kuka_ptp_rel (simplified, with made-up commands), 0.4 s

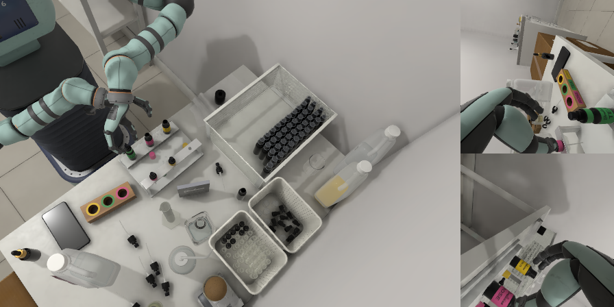R joints 38 4 -64 102 -13 -59 -10, 436 164 75, 95 3 -31, -4 100 0, 54, tips 12 6 104, 20 73 105, 5 73 105. L joints 62 59 -56 124 52 -57 19, 519 80 151, 58 2 -81, -26 95 -16, 40, tips 13 -13 104, 20 -66 105, 5 -66 105. Torso joints 186. Base. Camera 917 9 928, -23 32 -92, 66 74 9

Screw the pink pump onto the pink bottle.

R: PTP_REL {A1 -0.02, A2 -0.09, A3 -0.14, A4 -0.08, A5 -0.62, A6 0.05, A7 0.05}
R: GRIP(54.3)
L: PTP_REL {A1 2.99, A2 -4.39, A3 2.04, A4 -5.26, A5 5.87, A6 -10.74, A7 15.70}
